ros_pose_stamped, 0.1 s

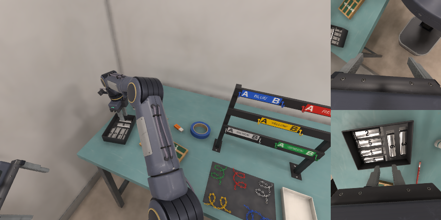R 533 -507 111, -9 -2 -100, 29 -96 0, 29. L 432 -51 236, -25 -42 -87, -52 82 -24, 110. Camera 17 -74 720, 38 -64 -66, -86 -51 0
right_pose: {position: {x: 0.5326, y: -0.5073, z: 0.1107}, orientation: {x: 0.988, y: 0.147, z: -0.049, w: 0.005}}
right_gripper: {position: 0.0291}
left_pose: {position: {x: 0.4320, y: -0.0513, z: 0.2356}, orientation: {x: 0.246, y: -0.936, z: 0.177, w: 0.181}}
left_gripper: {position: 0.1100}

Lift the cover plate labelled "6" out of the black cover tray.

right_pose: {position: {x: 0.5562, y: -0.5205, z: 0.0894}, orientation: {x: 0.985, y: 0.164, z: -0.051, w: 0.011}}
left_pose: {position: {x: 0.4295, y: -0.0604, z: 0.2342}, orientation: {x: 0.293, y: -0.906, z: 0.216, w: 0.215}}
